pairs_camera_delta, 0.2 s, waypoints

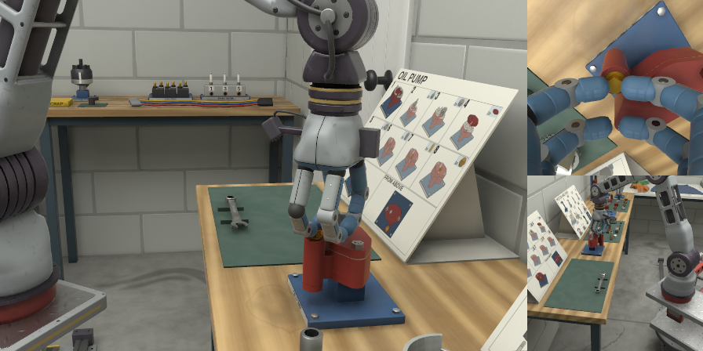R 77 72 652, -1 96 26, 49 -22 84, 8, tips 19 -11 131, 18 12 131, -18 11 131, -18 -10 131. Camera 343, 2 -96 -26

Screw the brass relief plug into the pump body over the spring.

position x=+1 y=+0 z=+2 rotation rx=+0.1 ry=-3.3 rz=-0.9 grip=-2 thumb thumb_x=+0 thumb_y=+1 thumb_z=-1 index index_x=+0 index_y=-4 index_z=-2 middle middle_x=+0 middle_y=-3 middle_z=-1 ring ring_x=+0 ring_y=+3 ring_z=-1
